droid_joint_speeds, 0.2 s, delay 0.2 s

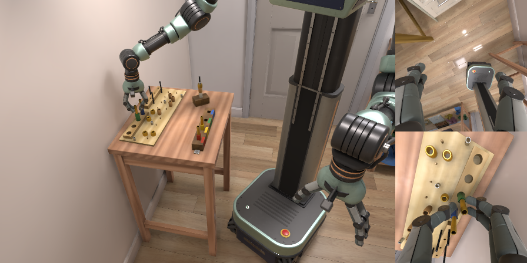R joints 10 37 53 38 -66 14, 420 -568 95, 6 -4 -100, 81 -58 7, 17, tips 0 -17 145, 12 17 147, -12 17 146. L joints 22 15 87 15 -109 89, 524 334 269, 0 0 -100, 0 -100 0, 126, tips 0 75 145, 12 -74 147, -12 -74 147. Torso joints 937. Base. Camera 972 410 850, -52 -56 -65, -69 72 -6

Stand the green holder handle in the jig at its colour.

[0.01, -0.01, -0.01, -0.01, 0.00, 0.00, 0.90, 0.000, 0.014, 0.000, 0.000, -0.014, 0.000, 0.000, -0.013, 0.000, 0.00, 0.00, -0.01, 0.00, 0.00, 0.00, 0.00, 0.000, 0.000, 0.000, 0.000, 0.000, 0.000, 0.000, 0.000, 0.000, 0.000, 0.000, 0.000, 0.00]
